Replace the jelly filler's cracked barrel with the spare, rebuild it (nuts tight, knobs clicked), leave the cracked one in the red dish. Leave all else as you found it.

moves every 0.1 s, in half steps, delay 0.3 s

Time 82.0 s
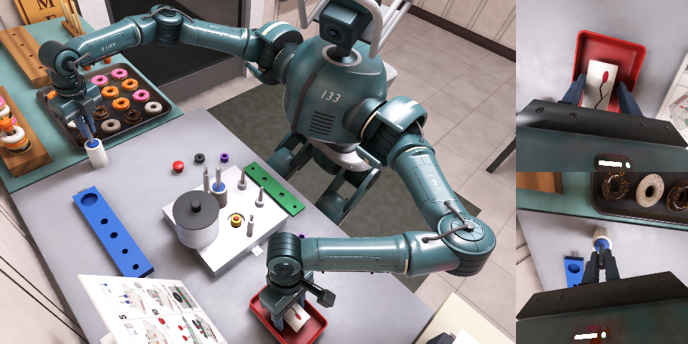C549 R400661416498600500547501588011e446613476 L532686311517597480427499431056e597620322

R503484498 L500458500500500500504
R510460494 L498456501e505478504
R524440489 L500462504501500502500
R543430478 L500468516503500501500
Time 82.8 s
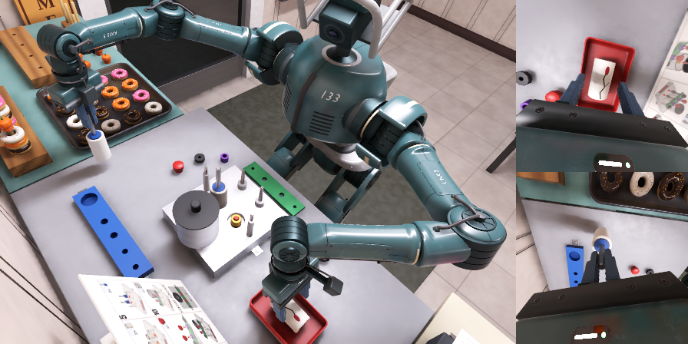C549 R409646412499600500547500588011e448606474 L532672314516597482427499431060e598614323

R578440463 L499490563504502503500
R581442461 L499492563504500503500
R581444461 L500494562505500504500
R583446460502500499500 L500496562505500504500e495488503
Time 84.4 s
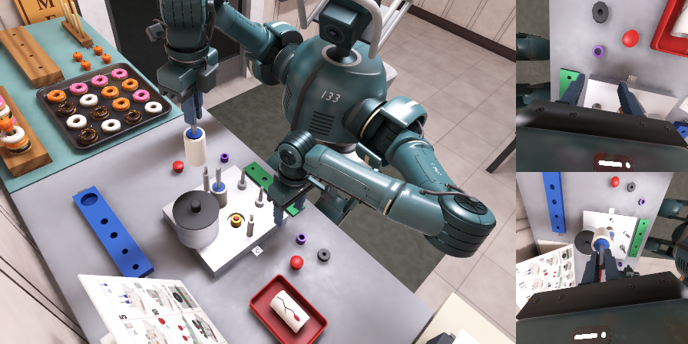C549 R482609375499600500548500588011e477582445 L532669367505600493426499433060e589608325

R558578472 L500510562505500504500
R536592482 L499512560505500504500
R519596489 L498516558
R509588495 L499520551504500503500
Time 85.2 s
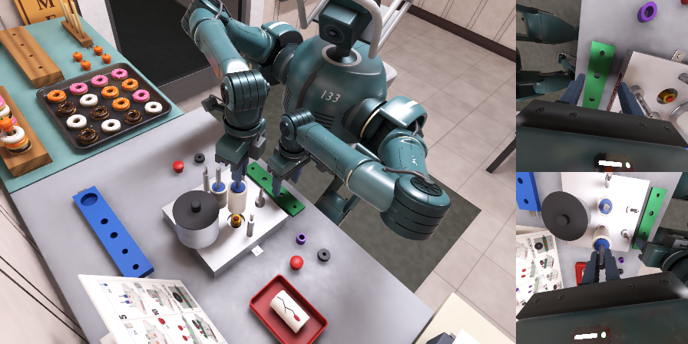C549 R500640366499600500547501588011e477590437 L532674392500600499425499433060e570605330

R500506500
hold
hold
R500504500 L500508500
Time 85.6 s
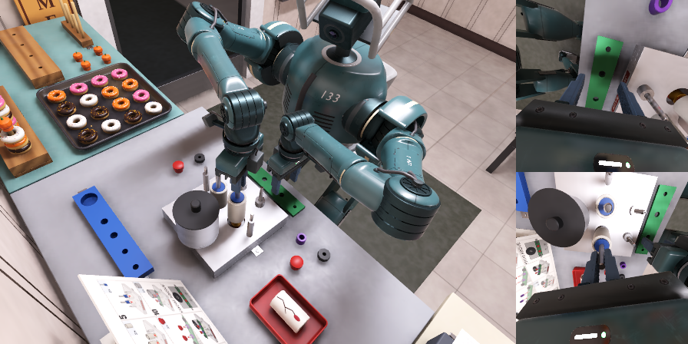C549 R500646366499600500547501588011e475592437 L532676394500600500425499433060e569606330

R502510499 L500518500
R500514500 L502534499
R500516500 L502544499e487516501
R500518500 L500542500
R500518500 L500532500
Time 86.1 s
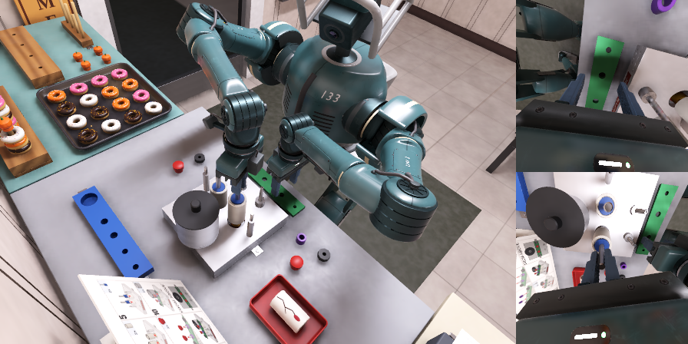C549 R500648366499600500547501588011e475593436 L532680394500600500426499433060e568608330

R500518500 L500524500
R500516500e503500496 L501516502
hold
L500502500
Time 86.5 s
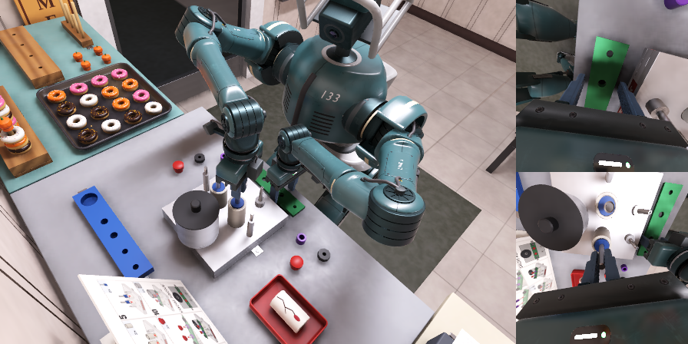C549 R500652365499600500547501588011e474594436 L532688394500600500426500433060e565611330

hold
hold
R500510500
R500522500
R500532500
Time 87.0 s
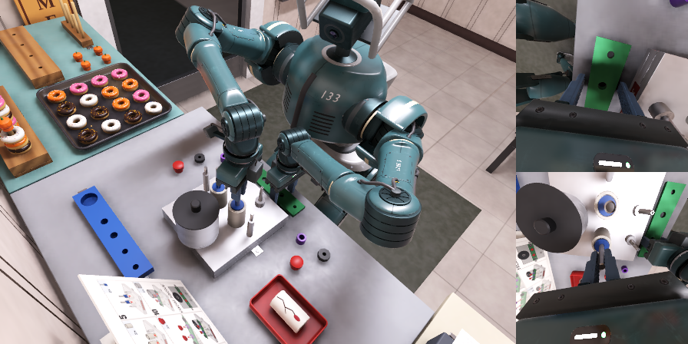C549 R500654365499600500547501588011e474594436 L532689394500600500425499433060e565612330

R501538502
R500530500
hold
R500508500503500501500
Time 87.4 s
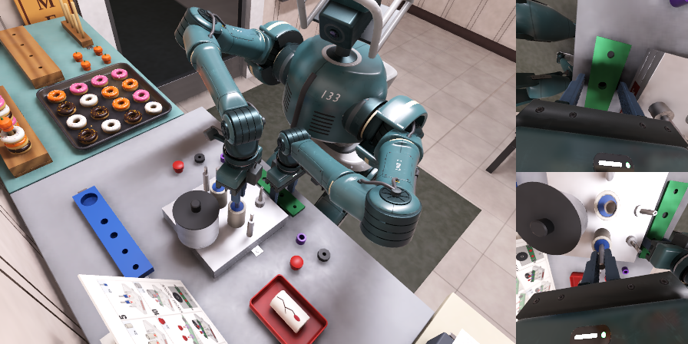C549 R500657366499600499547501588011e473596435 L532689394499600500425499433060e565612330

R500504500503500501521 L500500500500500500460
L500500500500500500460
L500498500500500500460
L500498500500500500460
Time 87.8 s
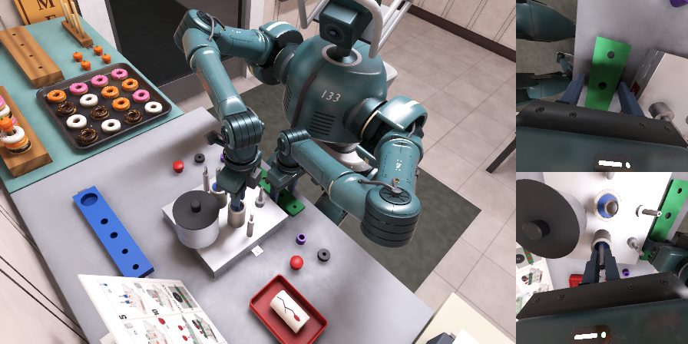C549 R500659365499600500547501588011e474596435 L532689394500600500426499433060e565612330

L500500500500500500490
L500500500500500500490
R500496500 L500498500500500500490
R500480500 L500496500
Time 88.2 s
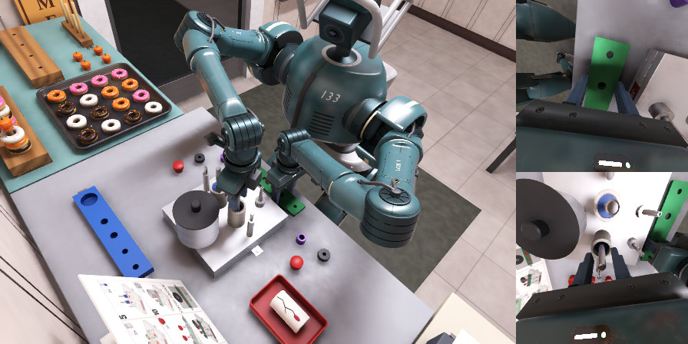C549 R500659366499600500547500588032e474596435 L532689394500600499425499433048e565612330

R501458502500500500514 L500494500
R499432503500492500500 L500490500
R495418507500484500500 L500484500
R488422523499474498500 L500480500
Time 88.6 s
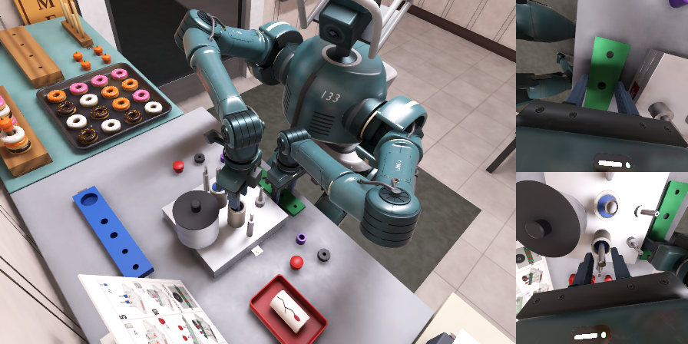C549 R500655366499600500547500588036e474595435 L532689394500600499425499433048e565612330

R478440542500466500500 L498476501
R469466559500464500500e464482555 L498472501
R465490568500464500500e456492564 L497468499
R462508572500462500500e450504567 L496466497501500502500
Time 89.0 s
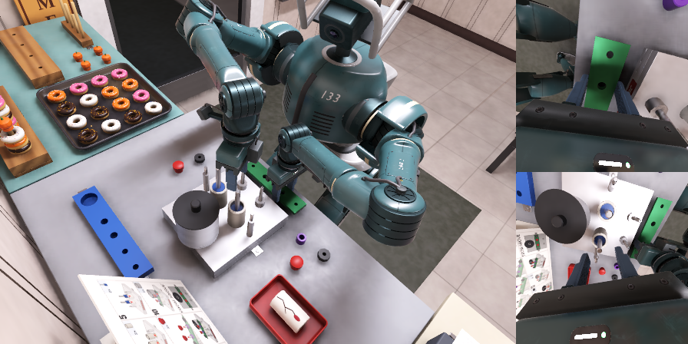C549 R498639371499600500531500595046e473590441 L532685394500600499425499433048e566610330

R464518571500462500500 L495464496
R465526568500464500500 L495464496
R465534568503464501500 L494464497
R464538566503462501500 L493466495
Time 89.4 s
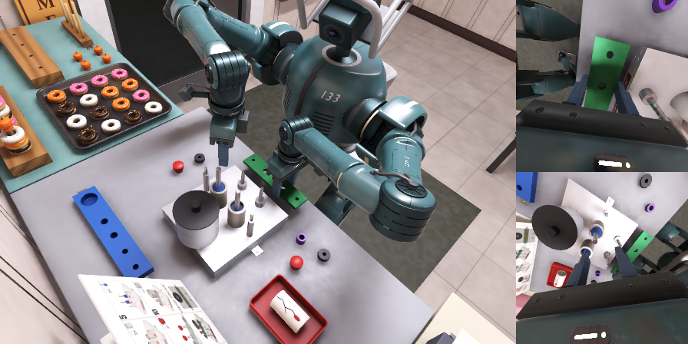C549 R490639386499600499503501600046e463590455 L531678393499600499425499433048e569606330

R466540563502462499500 L493466495
R468544562500464500500e468530562 L492466493
R469548559500464500500e473530561 L491466492
R471552558500464500500 L491466492
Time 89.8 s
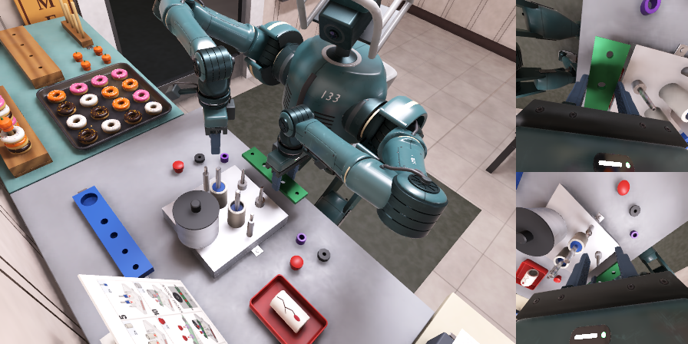C549 R483647400499600500475500597046e453597469 L530670392499600499425499434048e571603330

R471554555501464502500 L487464489
R471558551501464502500 L475444480
R474562547502464499500 L463424468e516476507
R478566542502462499500 L451418459e509474511
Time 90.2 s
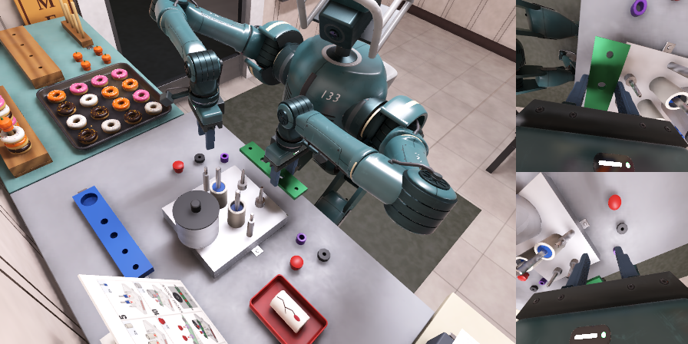C549 R477658413499600500450500587046e448604482 L528663390499600499425499434048e573601330

R483568535500464500500 L446422453
R488558520500472500500 L440430447
R494544510500480500500 L435442442
R497524504501488502500 L434458441
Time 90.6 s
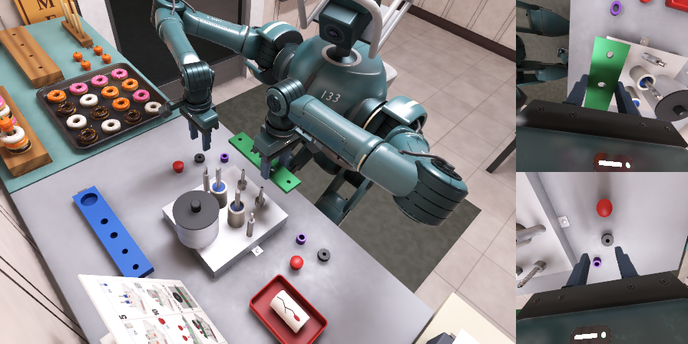C549 R472672422499600500428499569046e445614492 L518646382500600499425499433048e575596332

L435476442
R500500500500500500500 L453498458499500503500
L476514477
L491514492
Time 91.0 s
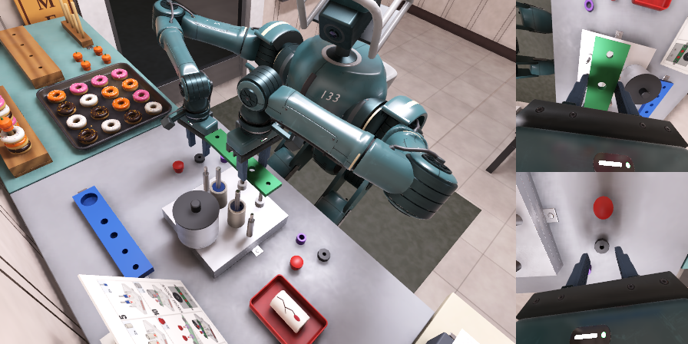C549 R471679423499600500421499562046e445617493 L505637369500600500425500433048e570596334

hold
hold
hold
L500508500e503498501
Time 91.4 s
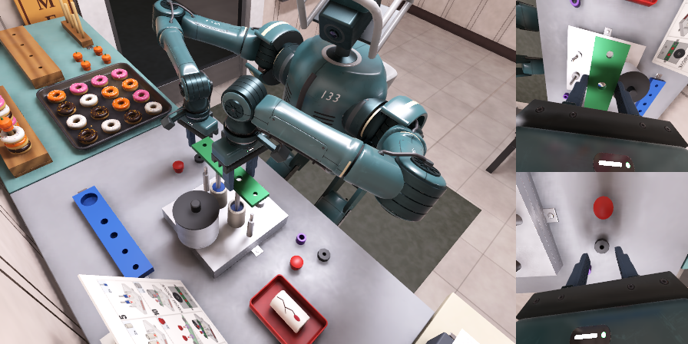C549 R471679423499600500422499562046e445617493 L501639366499600499425499433048e568598334

Re502492499 L500518500500502500500e502502499
L498522501e500508496
L500522500e502508495
L500522500
L501524502
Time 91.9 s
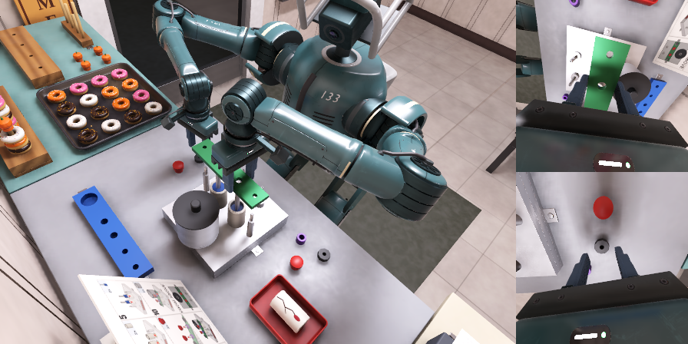C549 R471679423499600500422499562046e445616493 L501642366499600499425499434048e568598334

L500524500
L500526500
L500528500
L501530502
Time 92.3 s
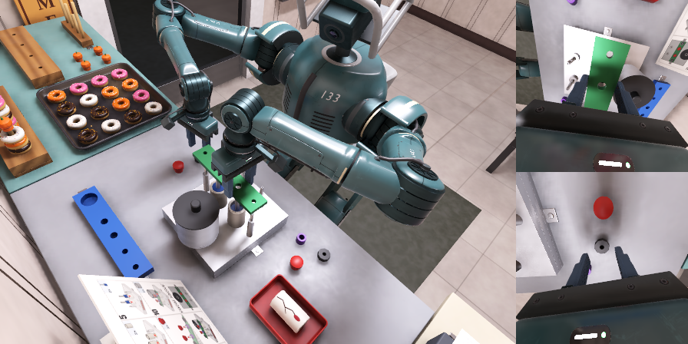C549 R471679423499600500422499562046e445616493 L501647366499600499425499434048e568601332

L500518500
L500504500
hold
hold
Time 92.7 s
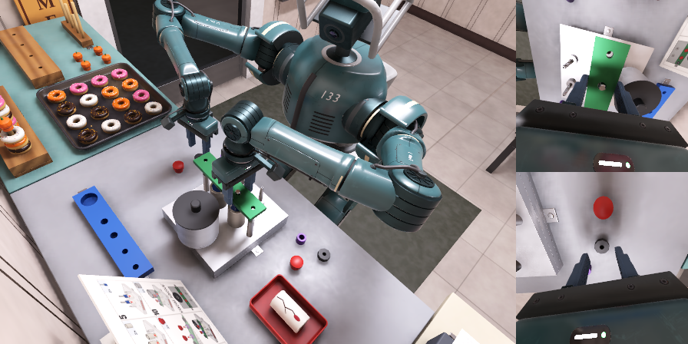C549 R471679423499600500422499562046e445616493 L501654366499600499425499434048e568603331

L500502500
L500506500
L500512500
L500516500
L500522500
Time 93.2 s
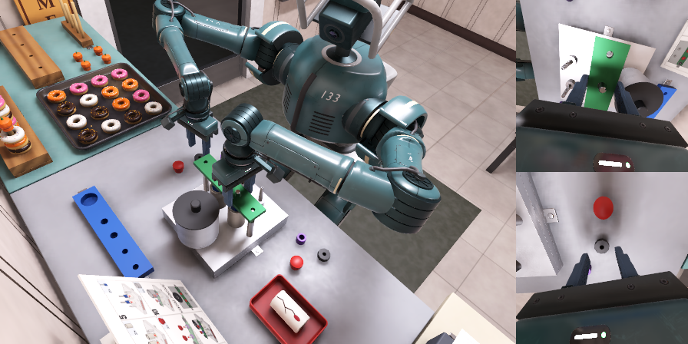C549 R471679423499600500422499562046e445616493 L501654366499600499425499434048e568604331

L500524500
L501524502
L501524502500500500510
L500516500
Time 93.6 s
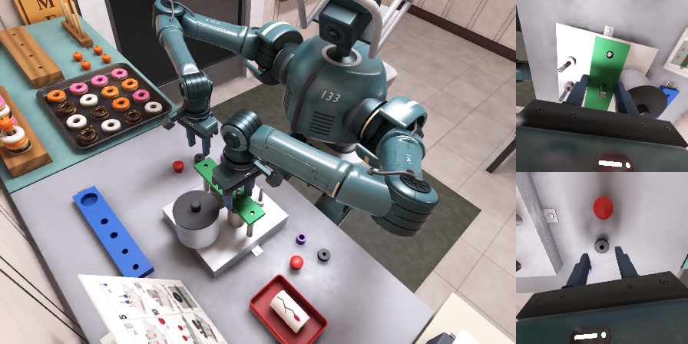C549 R471679423499600500422499562046e445616493 L501658366499600499425499434048e568606331

hold
L500500500
L500496500
L500478500
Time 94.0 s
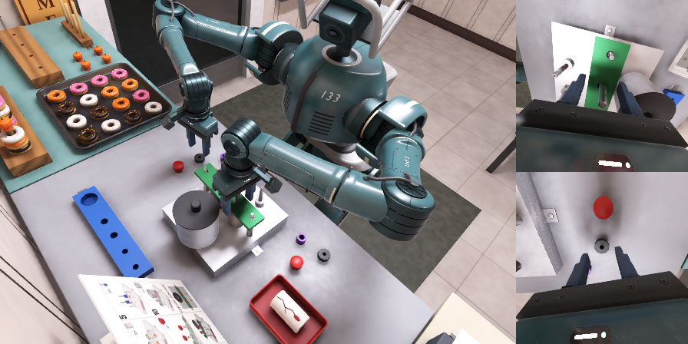C549 R471678423499600500422499562046e445616493 L501663366499600499425499434058e567607330

L500456500500496500488
L500436500500486500500
L502424499500474500500e510460513
L508420498500466500500e515456514
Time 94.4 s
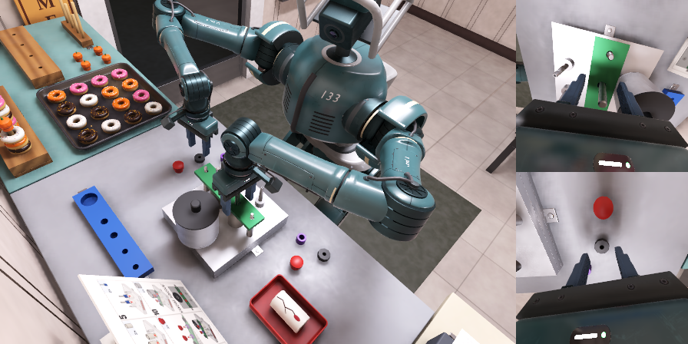C549 R471679423499600500422499562046e445616493 L501659366499600499425499434058e568605331

L514424497500464500500e519460513
L521428493500462500500
L530432488500462500500
L542440485500462500500
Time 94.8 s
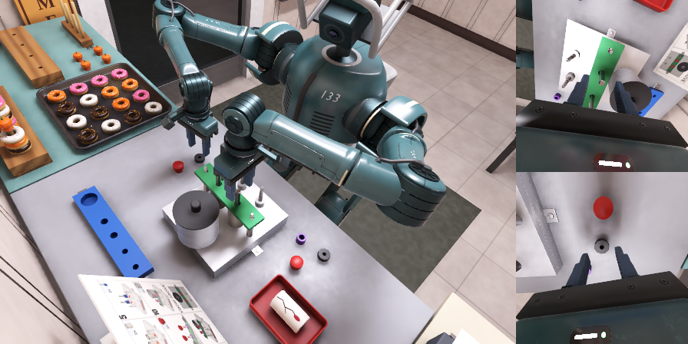C549 R471679423499600500422499562046e445616493 L502643366499600499440499420046e570597333

L550448483500462500500
L560462480500462500500
L568478478500462500500
L571496476502462499500
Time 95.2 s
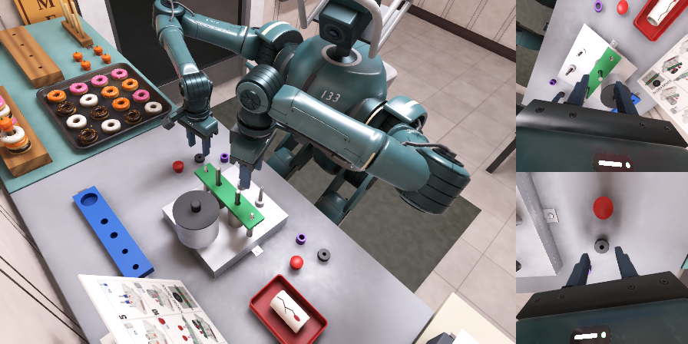C549 R471679423499600500422499562046e445616493 L510629363499600499465499406046e579591334

L570508477502462499500
L568522478499462498500e573516491
L566532479499462498500
L563540481500462500500
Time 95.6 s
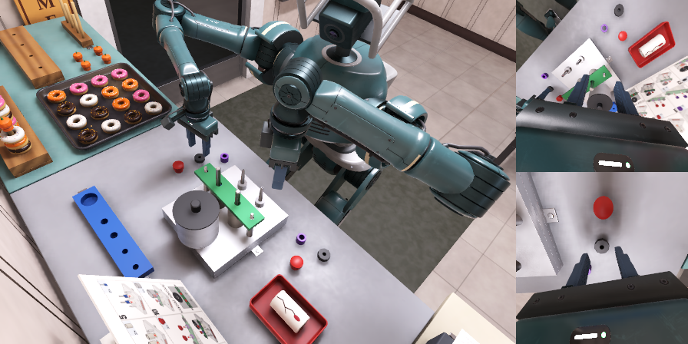C549 R471679423499600500422499562046e445616493 L524626358499600500493500400046e594593331

L556546482502462499500
L552552482502464499500
L548556484500464500500
L543560487499462498500
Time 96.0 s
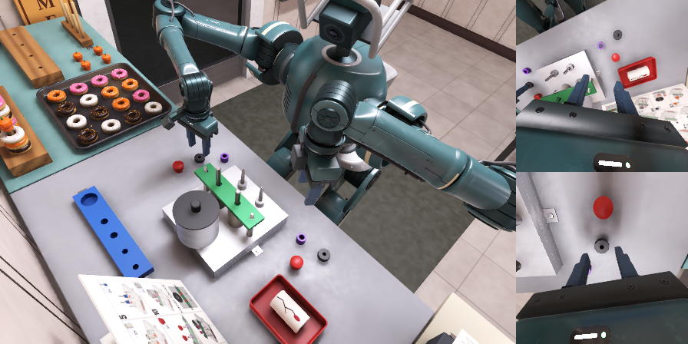C549 R471679423499600500422499562046e445616493 L538633353499600499522499402046e609599329

L537564488499462498500
R500500500 L533568489500462500500
L532570491500462500500
L526572492500462500500
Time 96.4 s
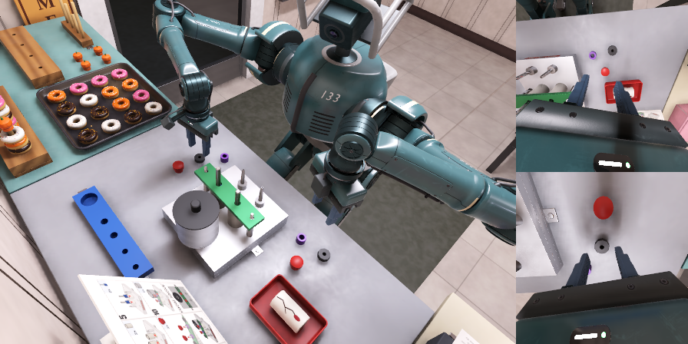C549 R471678423499600500422499562046e445616493 L548646350499600499548500412046e620609328

L519572494500462500500e529530507
L514574497502462499500
L511572499500464500500
L506562499500470500500
